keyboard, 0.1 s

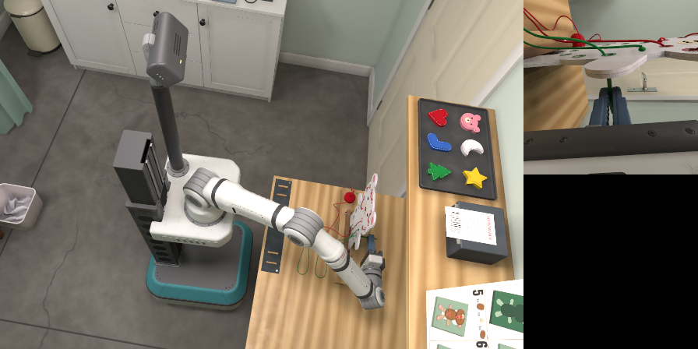R 492 1456 510, 15 17 97, 3 -99 17, 5. Base. Camera 1615, 6 89 46, 100 -7 0

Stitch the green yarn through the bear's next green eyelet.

> d3 r3 s6
